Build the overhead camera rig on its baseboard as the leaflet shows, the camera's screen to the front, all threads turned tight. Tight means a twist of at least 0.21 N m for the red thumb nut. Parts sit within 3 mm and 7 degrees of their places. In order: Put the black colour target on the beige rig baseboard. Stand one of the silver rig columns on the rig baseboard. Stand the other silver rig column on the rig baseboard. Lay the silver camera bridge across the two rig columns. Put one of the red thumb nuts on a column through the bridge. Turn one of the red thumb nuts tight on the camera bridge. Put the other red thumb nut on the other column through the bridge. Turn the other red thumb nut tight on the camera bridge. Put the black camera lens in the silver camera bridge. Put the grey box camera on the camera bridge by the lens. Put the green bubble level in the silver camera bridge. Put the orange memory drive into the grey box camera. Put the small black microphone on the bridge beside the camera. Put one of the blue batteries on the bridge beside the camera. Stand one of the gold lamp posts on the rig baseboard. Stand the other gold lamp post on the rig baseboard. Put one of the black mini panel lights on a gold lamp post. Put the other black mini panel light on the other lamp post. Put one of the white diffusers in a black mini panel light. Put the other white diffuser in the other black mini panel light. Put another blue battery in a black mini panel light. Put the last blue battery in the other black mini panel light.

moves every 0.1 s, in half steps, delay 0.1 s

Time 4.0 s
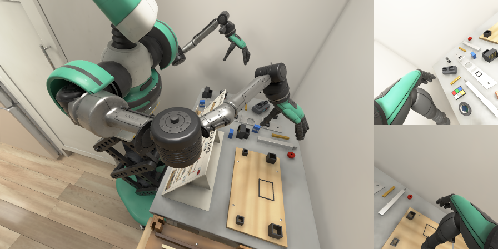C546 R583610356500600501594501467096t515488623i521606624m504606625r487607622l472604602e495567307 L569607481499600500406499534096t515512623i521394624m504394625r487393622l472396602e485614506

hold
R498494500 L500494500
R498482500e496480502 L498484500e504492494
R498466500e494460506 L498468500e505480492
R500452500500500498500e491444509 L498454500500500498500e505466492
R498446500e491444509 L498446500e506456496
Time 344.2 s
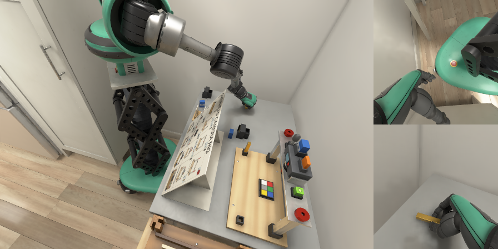C546 R594665459510591541597500475002t515533624i518556625m506544569r491540561l479540555e534567390 L429744510437575481424435492096t515512623i521394624m504394625r487393622l472396602e426611502

R501396502484488491500m500500497r499500497l500501498e521430470
R500386504479484489500e518422474
R498380505478482487500t503516495m500500497r500501498l500501498e515420477
R499378503478482487500e508418477
R497380497476482488500e504422477
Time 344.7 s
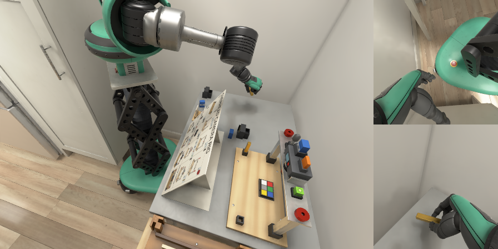C546 R594639460514594530599489487002t515533624i518556625m506544565r490540558l478541553e538549382 L429744510437575481424435492096t515512623i521394624m504394625r487393622l472396602e426611502

R494380491474480489500m500501498r499501499l500501499e499422475
R489390472473480487500e493426460 Le495502498
R482402449473480485500e483446436
R474428422473480485500t503516495r500502499e474470411
R468452403473480487500e465494394 Le501500502
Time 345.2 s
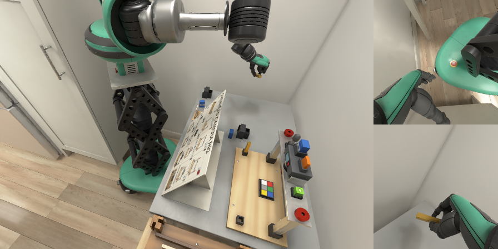C546 R592609452524597510596475510003t515533624i518556625m506545563r490542556l478542551e536530367 L429744510437575481424435492096t515512623i521394624m504394625r487393622l472396602e425611502

R468478390477482490500e454510387
R466492387479484491500e442524385
R465502385481486490500e430530388
R464502385481486490500e416536391
R464502385481486490500e404536398 Le504498500
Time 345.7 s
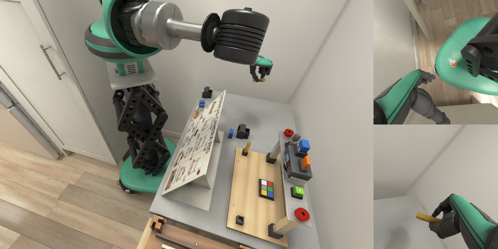C546 R584605426532595497591470527003t516533624i518556625m506545563r490543556l478542551e524534344 L429744510437575481424435492096t515512623i521394624m504394625r487393622l472396602e425611502

R464502385481486490500
R464502385481486490500
R464504385482486492500
R464502387482488492500t504516495
R464502387481488490500
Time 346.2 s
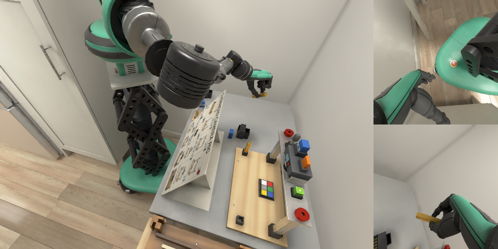C546 R576605397541590487584468544003t516533624i518556625m506545563r490543556l478542551e495543321 L429744510437575481424435492096t515512623i521394624m504394625r487393622l472396602e426611502

R464502385481486490500e359510474
R464502385481486490500
R464502385483486489500
R464502385481486490500
R464502385482486492500
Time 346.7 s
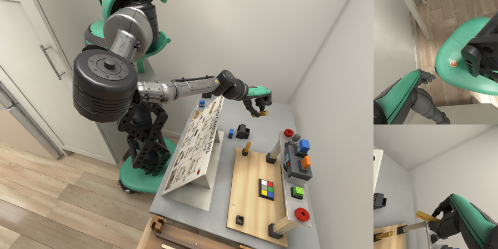C546 R566605365553582478574469560003t518533624i518556625m506545563r490543556l478542551e455541316 L429744510437575481424435492096t515512623i521394624m504394625r487393622l472396602e425611502

R464502387482486492500
R464502387483486489500
R464502387483486489500
R464504387482486492500
R464502387482486492500
